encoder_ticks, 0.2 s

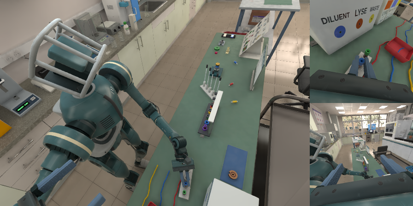R joints -16 83 69 103 -25 76 -40, 308 -332 603, 38 92 -10, 92 -36 15, 110. L joints 31 -4 -42 73 -133 50 -36, 512 -157 55, 30 -77 -57, -93 -37 0, 15. Torso joints 478. Base. Camera 512 -354 924, -27 60 -75, 95 28 -12
1871,2994,2832,3223,1767,2909,1598,110,2398,2007,1574,2881,533,2620,1640,15,478,0,0,2048

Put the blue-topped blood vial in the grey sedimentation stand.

1871,2994,2832,3224,1767,2909,1598,110,2398,2007,1574,2881,533,2620,1640,10,478,0,0,2048
